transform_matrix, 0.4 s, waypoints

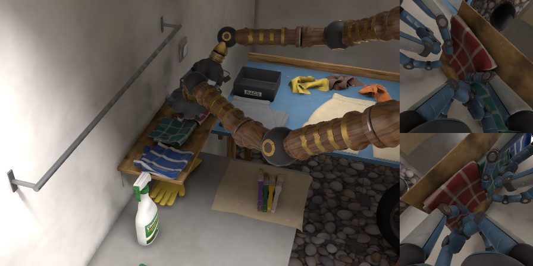R 849 -364 1147, 34 50 -80, 92 0 39, 30, tips 0 -8 175, -26 0 109, 0 42 179, 16 0 140. L 851 -270 1148, 34 -50 -80, -92 0 -39, 30, tips 0 8 175, -27 0 110, 0 -42 179, 15 0 140. Base. Camera 279 1205 2206, 26 -76 -59, -95 -32 -1
right matrix: -0.193 0.920 0.342 0.849 0.867 -0.002 0.497 -0.364 0.458 0.393 -0.797 1.147; gripper: 0.030; thumb: 0.000 -0.008 0.175; index: -0.026 0.000 0.109; middle: 0.000 0.042 0.179; ring: 0.016 0.000 0.140
left matrix: -0.198 -0.921 0.336 0.851 -0.863 0.002 -0.505 -0.270 0.464 -0.390 -0.795 1.148; gripper: 0.030; thumb: 0.000 0.008 0.175; index: -0.027 0.000 0.110; middle: 0.000 -0.042 0.179; ring: 0.015 0.000 0.140
base: 0.000 0.000 0.000

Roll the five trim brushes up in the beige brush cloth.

right matrix: -0.227 0.885 0.405 0.885 0.868 -0.005 0.497 -0.373 0.442 0.465 -0.767 1.150; thumb: 0.000 -0.008 0.176; index: -0.026 0.000 0.113; ring: 0.023 0.000 0.129
left matrix: -0.237 -0.887 0.396 0.888 -0.863 0.005 -0.506 -0.266 0.447 -0.462 -0.766 1.154; index: -0.026 0.000 0.114; ring: 0.021 0.000 0.129
